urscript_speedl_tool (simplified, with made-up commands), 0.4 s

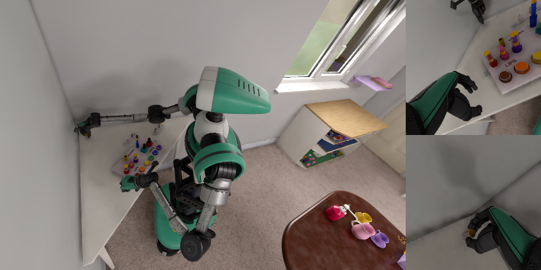R -531 978 812, -3 100 1, -86 -3 51, 17, tips 15 28 124, 24 61 126, 6 60 126, -10 40 66, -21 39 59. L -166 958 476, 0 100 1, 96 0 -27, 38, tips 15 -21 125, 24 -73 126, 6 -73 126, -10 -40 66, -21 -39 60. Base. Camera 1019, 16 70 70, 97 -23 0

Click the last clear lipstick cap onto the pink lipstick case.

right: speedl(in_tool([-0.005, -0.119, -0.088, 0.00, 0.00, -0.18]), a=5)
right: rq_move(250)
right: set_thumb([0.001, 0.014, -0.004])
right: set_index([-0.002, 0.001, -0.002])
right: set_middle([-0.001, -0.006, -0.004])
right: set_ring([0.000, 0.000, -0.007])
right: set_little([0.001, 0.000, -0.005])
left: speedl(in_tool([0.000, 0.000, 0.000, 0.00, 0.00, 0.00]), a=5)
left: rq_move(154)
left: set_thumb([0.000, 0.000, 0.000])
left: set_index([0.000, 0.000, 0.000])
left: set_middle([0.000, 0.000, 0.000])
left: set_ring([0.000, 0.000, 0.000])
left: set_little([0.000, 0.000, 0.000])
set_base([0.000, 0.000, 0.000])
